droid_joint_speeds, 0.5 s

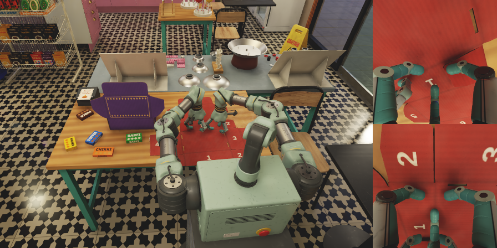R joints 90 10 -104 57 -111 94 48, 621 -74 0, 1 0 -100, -87 49 -1, 41, tips 0 -29 131, 24 14 130, -25 14 130. L joints 79 5 -72 50 -144 114 95, 631 42 15, 0 -7 -100, -1 100 -7, 47, tips 0 33 133, 27 -16 132, -27 -16 132. Torso joints 247. Base. Camera -390 232 985, 73 -9 -67, -11 -99 1

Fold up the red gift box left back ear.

[0.01, 0.00, 0.00, 0.01, 0.00, 0.01, 0.01, 0.68, 0.000, 0.000, 0.000, 0.000, 0.000, 0.000, 0.000, 0.000, 0.000, 0.15, 0.19, -0.01, 0.18, 0.09, 0.17, -0.08, 0.67, 0.000, -0.002, -0.001, 0.000, 0.000, 0.000, 0.000, 0.000, 0.000, 0.000, 0.000, 0.000, 0.000]
